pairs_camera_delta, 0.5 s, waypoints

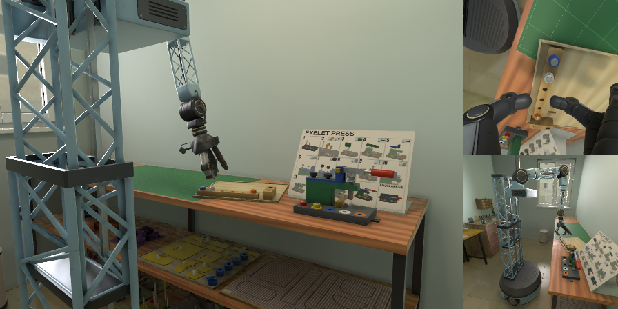R -72 89 1287, 30 95 7, 17 -12 98, 31, tips 0 -28 158, 30 125 157, 0 26 160, -30 123 158. Base. Camera 332, -1 -99 -12

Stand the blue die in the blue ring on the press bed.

position x=-50 y=+13 z=+34 rotation rx=+0.2 ry=+7.7 rz=-0.3 grip=-1 thumb thumb_x=+0 thumb_y=+0 thumb_z=+0 index index_x=+0 index_y=+0 index_z=+0 middle middle_x=+0 middle_y=+0 middle_z=+0 ring ring_x=+0 ring_y=+1 ring_z=-1 | base forward=+0 left=+0 turn_left=+0.0
